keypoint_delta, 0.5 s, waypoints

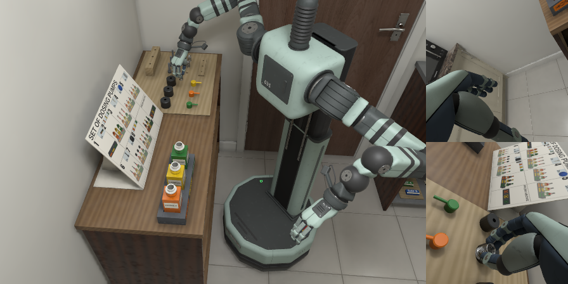R -147 954 1327, -1 100 0, -55 0 -84, 12, tips 13 26 104, 20 50 105, 5 51 105, -8 35 51. L 265 874 492, -1 100 -1, 87 1 50, 81, tips 13 10 103, 18 -89 104, 3 -89 105, -11 -90 102. Base. Camera 1067, 0 73 69, 100 0 0

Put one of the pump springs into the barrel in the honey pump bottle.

R488473377491499488511499505t500509498i499495499m500495498r500501497 L500500500 B500500500
